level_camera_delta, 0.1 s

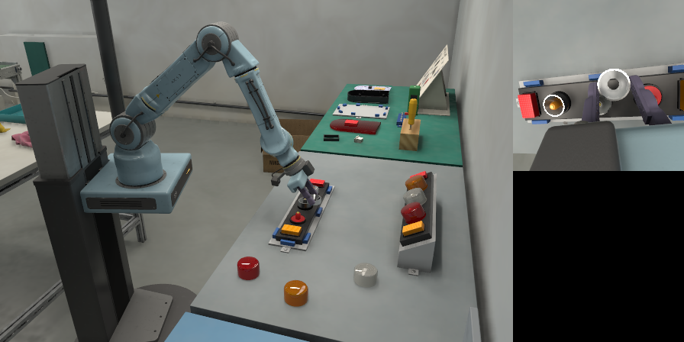R 145 642 1197, 55 82 -15, -27 1 -96, 41. Base. Camera 719, -2 42 91, 100 4 0

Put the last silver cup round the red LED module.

R466501469500506501497 B500500500
